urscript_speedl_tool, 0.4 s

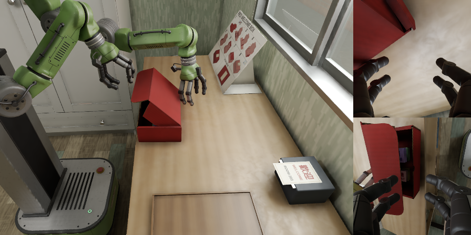R -195 451 740, 42 91 1, -91 42 -1, 46, tips 18 -31 147, 18 31 146, -18 31 147, -18 -31 147. L 75 580 821, 18 97 -14, 58 1 81, 80, tips 18 48 147, 18 -48 146, -18 -48 146, -18 48 146. Base. Camera 646, 0 65 76, 100 0 0

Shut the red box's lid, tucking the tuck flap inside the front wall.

speedl(in_tool([-0.002, -0.153, 0.035, -0.02, 0.01, 0.01]), a=5) # right
rq_move(161) # right
set_thumb([0.000, 0.000, 0.000]) # right
set_index([0.000, 0.000, 0.000]) # right
set_middle([0.000, 0.000, 0.000]) # right
set_ring([0.000, 0.000, 0.000]) # right
speedl(in_tool([-0.001, -0.001, 0.001, 0.00, 0.00, 0.01]), a=5) # left
rq_move(92) # left
set_thumb([0.000, 0.000, 0.000]) # left
set_index([0.000, 0.000, 0.000]) # left
set_middle([0.000, 0.000, 0.000]) # left
set_ring([0.000, 0.000, 0.000]) # left
set_base([0.000, 0.000, 0.000])
